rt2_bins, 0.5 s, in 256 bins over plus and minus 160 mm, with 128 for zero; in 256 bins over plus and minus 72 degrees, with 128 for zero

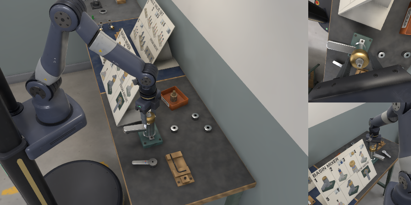R 307 -354 1009, 0 0 -100, 99 14 0, 53. Base. Camera -255 -941 1870, 51 51 -69, 70 -72 -1

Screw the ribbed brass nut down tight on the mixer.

0 128 128 128 128 128 115 106 128 128 128
